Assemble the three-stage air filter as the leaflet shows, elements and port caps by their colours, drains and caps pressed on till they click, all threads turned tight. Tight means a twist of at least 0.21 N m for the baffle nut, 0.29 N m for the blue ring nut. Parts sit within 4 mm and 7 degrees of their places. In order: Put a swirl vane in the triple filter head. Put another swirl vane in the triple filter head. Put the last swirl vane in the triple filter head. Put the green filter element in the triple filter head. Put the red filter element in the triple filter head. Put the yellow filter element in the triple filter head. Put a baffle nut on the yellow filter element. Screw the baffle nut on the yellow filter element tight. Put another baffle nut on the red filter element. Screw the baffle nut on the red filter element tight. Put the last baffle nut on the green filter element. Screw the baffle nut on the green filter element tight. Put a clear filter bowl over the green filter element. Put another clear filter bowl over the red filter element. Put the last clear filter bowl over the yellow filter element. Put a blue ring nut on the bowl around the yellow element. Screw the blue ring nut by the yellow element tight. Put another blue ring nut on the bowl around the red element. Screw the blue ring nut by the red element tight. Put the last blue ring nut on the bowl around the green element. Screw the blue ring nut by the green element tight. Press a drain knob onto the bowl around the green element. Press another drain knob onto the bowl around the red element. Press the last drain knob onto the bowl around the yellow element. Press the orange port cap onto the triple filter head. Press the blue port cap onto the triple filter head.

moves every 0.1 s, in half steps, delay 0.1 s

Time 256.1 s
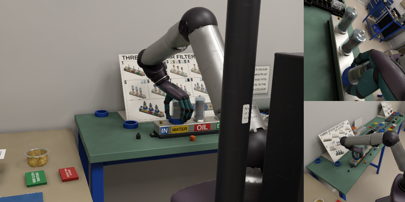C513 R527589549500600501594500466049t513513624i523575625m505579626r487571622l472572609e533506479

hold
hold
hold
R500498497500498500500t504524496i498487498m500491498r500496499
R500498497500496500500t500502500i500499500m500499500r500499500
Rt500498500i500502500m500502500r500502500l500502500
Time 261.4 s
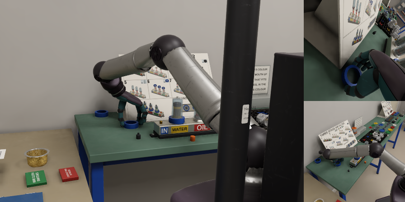C513 R483600569500600500589500546055t515511624i521581625m504581625r488579621l473584609e514525488

Rt501515499i500493500m500499500
R504500499500502500500t501523497i499489499m500498499
Rt501522496i499489499m501495499
Rt501521496i499486498m501492499r500498500l500498500
hold
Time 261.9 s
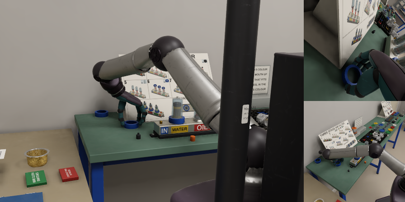C513 R483600569500600500590500544051t515515624i521581625m504582625r488577621l473578609e514525488

R502496499
R502484499
R504464499
R515432496
R528406494500496500500
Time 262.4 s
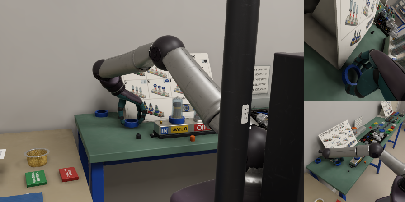C513 R483596569500600500590500544051t515515624i521580625m504582625r488575621l473576609e514524487

R551390488500482500500
R575386482500462500500e582400446
R600390479500444500500
R619398474500434500500
R631412470500432500500
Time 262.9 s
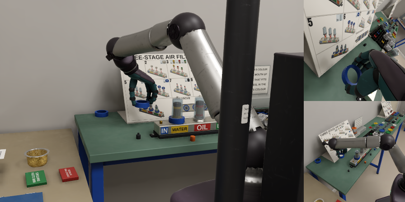C513 R498575566500600500576500565051t515515624i521580625m504582625r488575621l473576609e531505476

R640422468500434500500
R646432466500434500500
R648438466500434500500
R651446464500434500500
R648454466502434499500
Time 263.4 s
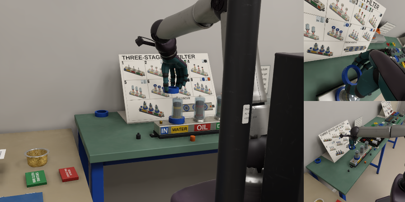C513 R526561560500600499538501592051t515515624i521580625m504582625r488575621l473576609e554490454

R631472470502436499500
R606490476502440499500
R572510485503458500500
R545522490
R524522494
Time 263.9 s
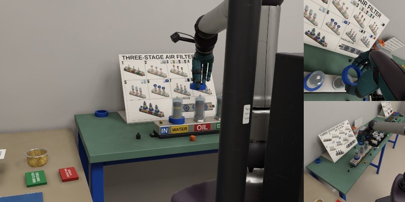C513 R546560555500600500504500600051t515515624i521580625m504582625r488575621l473576609e560488442

hold
hold
hold
hold
R502508496
R501516494
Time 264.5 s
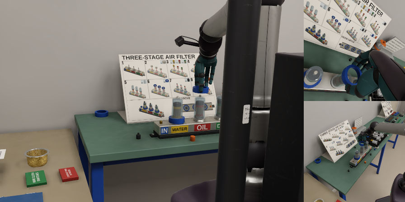C513 R547562555500600500503500600051t515515624i521580625m504582625r488575621l473576609e560488442

R501522494
R502524496
R500530497
R500538497
R500550497
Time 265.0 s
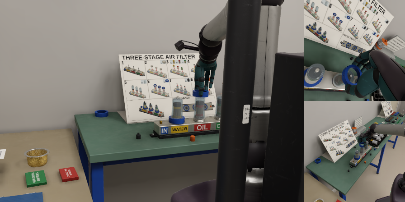C513 R547566555500600500503500600051t515515624i521580625m504582625r488575621l473576609e560488443

R502558499
R502566499
R502566499
R500564497
R500558497
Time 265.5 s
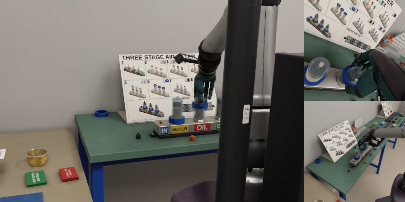C513 R547579555500600500503500600051t515515624i521580625m504582625r488575621l473576609e560489448

R500548497
R502536499
R502522499
hold
hold
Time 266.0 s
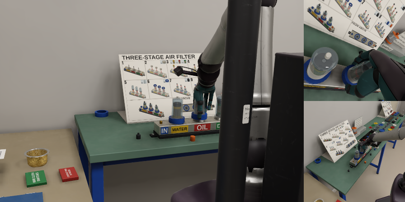C513 R547587555500600500503500600051t515515624i521580625m504581625r488575621l473576609e559490452

hold
R502502499500512500500
R503502500500526500500
R503502500497550500500
R503502500499568498500
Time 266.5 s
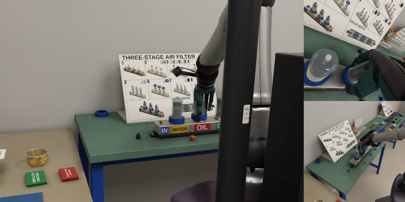C513 R547587555500600500514500599051t515515624i521580625m504581625r488575621l473576609e557490452

R504502502500592500500
R504500502502614499500
R505500504502630499500
R507500502500640497500e426536578
R507500502500644497500
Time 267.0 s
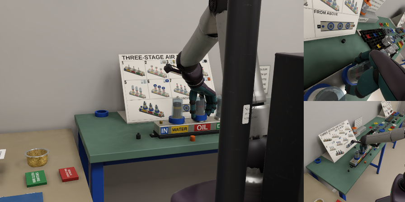C513 R547587555499600500578501563051t515514624i521579625m504581625r488575621l473576609e545493460

R507502499499644498500
R507502499499644498500
R506502498499644498500
R505502496499644498500
R506502495498642501500
